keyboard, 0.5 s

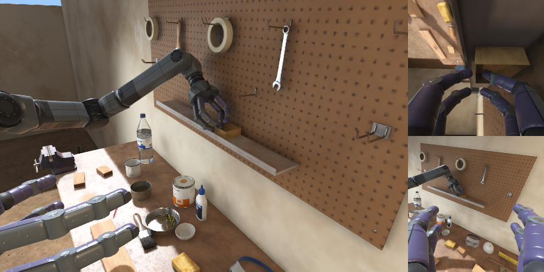R -160 228 278, 57 7 82, 80 -25 -54, 151, tips 22 -87 176, 22 87 176, -22 87 176, -22 -87 176. L 57 343 874, 42 67 -62, 82 0 57, 19, tips 22 22 175, 22 -16 173, -22 -19 175, -22 19 175. Camera 834, 1 41 91, 100 -2 0

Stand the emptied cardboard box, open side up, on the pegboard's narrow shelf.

L> z46 thumb 0 9 1 index 0 -7 1 middle 0 -10 1 ring 0 10 0
